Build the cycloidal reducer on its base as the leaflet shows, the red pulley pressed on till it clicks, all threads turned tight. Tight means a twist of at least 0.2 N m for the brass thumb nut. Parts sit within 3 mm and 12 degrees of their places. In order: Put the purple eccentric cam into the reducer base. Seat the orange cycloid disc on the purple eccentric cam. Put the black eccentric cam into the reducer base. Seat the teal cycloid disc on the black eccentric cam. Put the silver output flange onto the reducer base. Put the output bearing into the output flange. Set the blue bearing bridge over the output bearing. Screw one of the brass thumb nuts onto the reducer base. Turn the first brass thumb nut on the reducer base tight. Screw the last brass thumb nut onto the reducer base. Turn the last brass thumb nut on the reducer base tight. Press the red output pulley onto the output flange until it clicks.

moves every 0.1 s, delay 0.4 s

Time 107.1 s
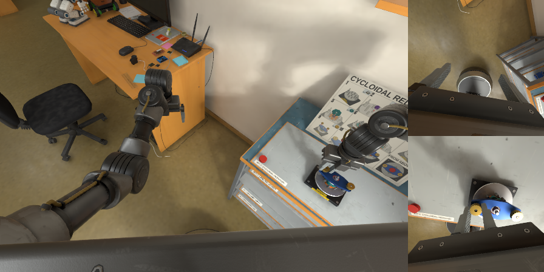C557 R618667327500600500594500466025e649565286 L462656378500600500600500505110e447616303

R500499500500452500500
R500499500500441500500
R500500500500438500500
R500500500500438500500
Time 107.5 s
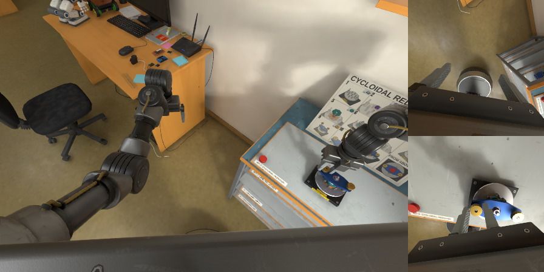C557 R618667327500600500595500468031e648566285 L462656378500600500600500505110e447616303

R500500500500438500500e500494503
R500500499501438500500
R500499500501439500500
R500500499500439500500
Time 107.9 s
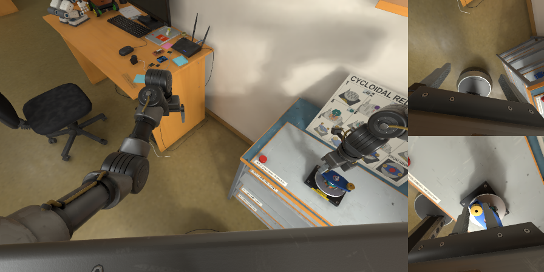C557 R618667327500600500590500543031e648564286 L462656378500600500600500505110e447616303

R500500500500438500500
R500500500500438500500
R500499500501439500500e498495505
R500499500501438500500
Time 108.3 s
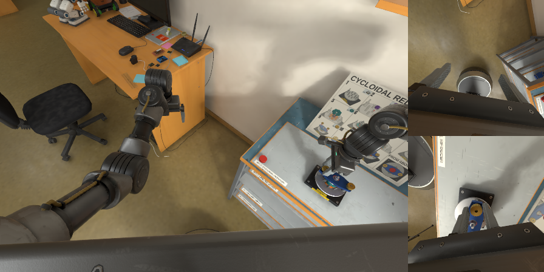C557 R618667327500600500524500597031e648562287 L462656378500600500600500505110e447616303

R500499500501438499500
R500500499500439499500
R500500500500438500500
R500500500500437500500
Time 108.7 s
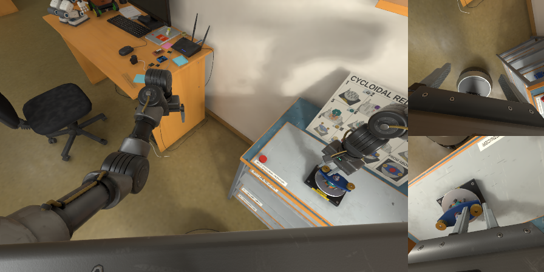C557 R618667327499600500439500580031e648561288 L462656378500600500600500505110e447616303

R500500500500439500500e499493504
R499499500500438500500
R499499501500438500500
R499500499500438500500
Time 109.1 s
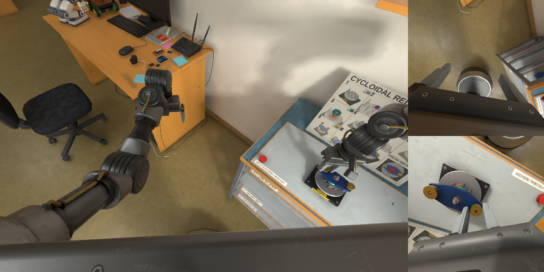C557 R618667327500600500400500502031e648560289 L462656378500600500600500505110e447616303

R500500499500439500500
R500499500500439500500
R500499500500442500469e499495503
R500500500500463500500
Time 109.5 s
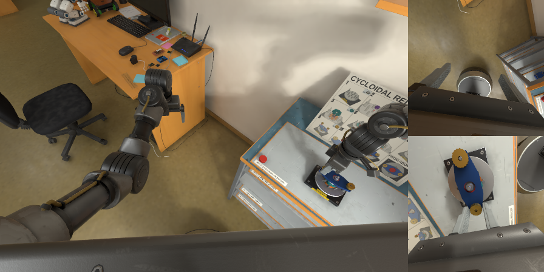C557 R618667327500600500436500423031e647558290 L462656378500600500600500505110e447616303

hold
R500500500500498500500
hold
hold
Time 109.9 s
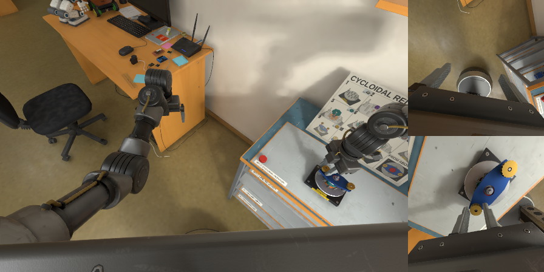C557 R618667327500600500525500403030e647557291 L462656378500600500600500505110e447616303

R500500500500525500500
R500500500500550500500
R500500500500561500500
R500500500500561500500e501502498
R500500499500562500500
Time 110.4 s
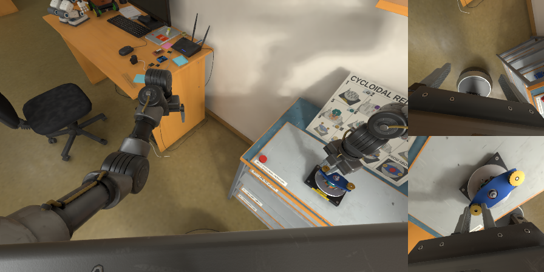C557 R618667327500600500527500404025e647557291 L462656378500600500600500505110e447616303

R500500499500561500500
R500500499500561500500
R500500499500562500500e500502499
R500500499500563500500
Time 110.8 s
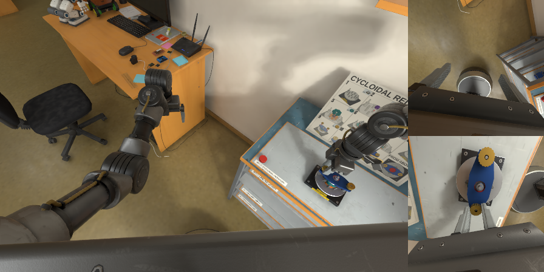C557 R618666327500600500453500412025e647558290 L462656378500600500600500505110e447616303

R500500499500563500500
R499500499500561500500
R499500499500561501500
R499500499500562501500e500502499
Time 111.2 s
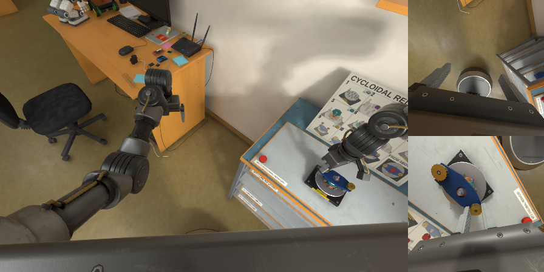C557 R618667327500600500402500480025e648560289 L462656378500600500600500505110e447616303

R499500499500562500500
R499500499500562500500
R499500499500562501500
R499500499500562501500
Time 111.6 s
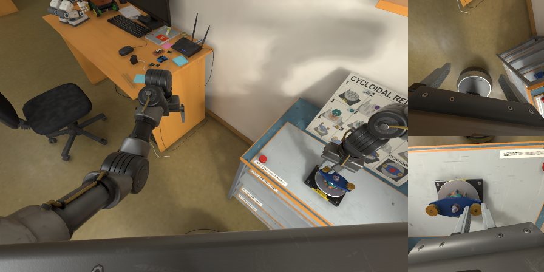C557 R618667327500600500431500572025e648561288 L462656378500600500600500505110e447616303

R499500500500562501500e500501500
R499500500499562500500
R499500500499562500500
R499500500500562501500
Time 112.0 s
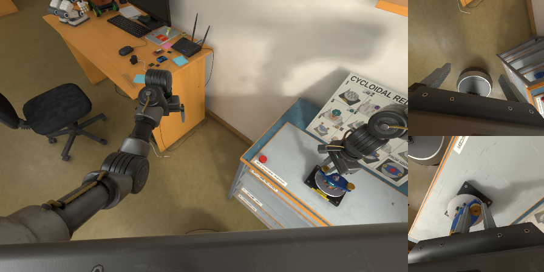C557 R618667327500600500513500599025e648563286 L462656378500600500600500505110e447616303

R499500500500561501500
R500500500500562500500
R500500500500558500510e500501499
R500500500500537501506
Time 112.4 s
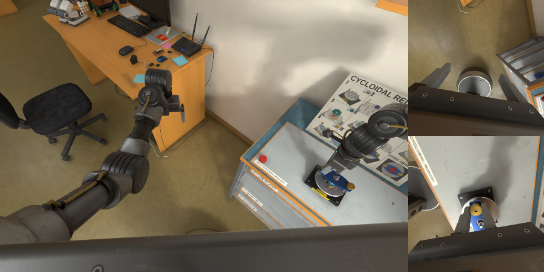C557 R618667327500600500579500561025e648563287 L462656378500600500600500505110e447616303

R500500500500515500500
R500500500500503500500
R499500500500496500500
R500500500500475500500
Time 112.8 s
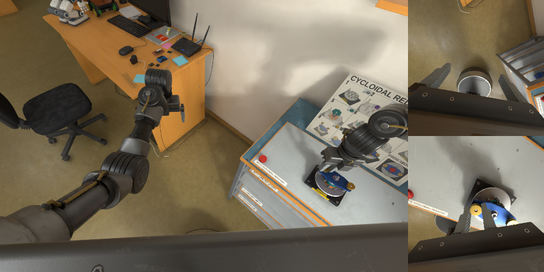C557 R618667327500600500598500479025e648565286 L462656378500600500600500505110e447616303

R500500499500452500500
R500499500500440500500
R500499500500438500500e500494503
R500500500500439500500
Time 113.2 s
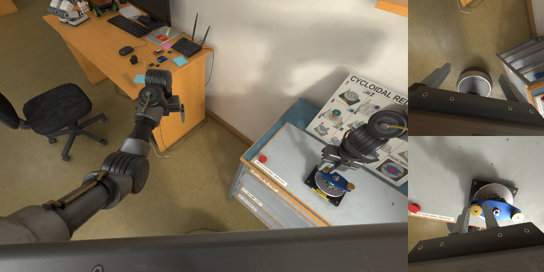C557 R618667327500600500595500468031e648565286 L462656378500600500600500505110e447616303

R500500500501438500500
R500500499500438500500
R500499500500439500500
R499500500500439500500e499495504
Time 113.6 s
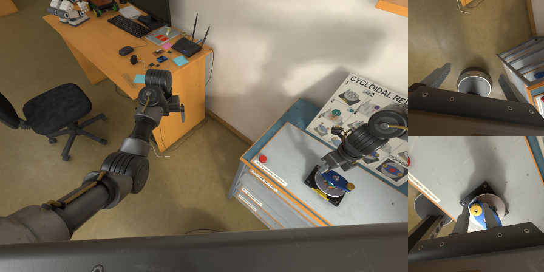C557 R618667327500600500590500543031e648564286 L462656378500600500600500505110e447616303

R499500500501438500500
R500500500501439500500
R500500499500438499500
R500499500500438500500
